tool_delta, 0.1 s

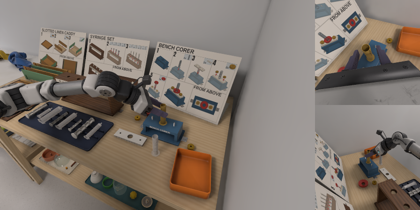R 12 401 505, 77 62 18, 23 0 -97, 51. Base. Camera 529, -1 60 80, 100 1 0

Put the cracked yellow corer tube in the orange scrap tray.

R500499509500500500493
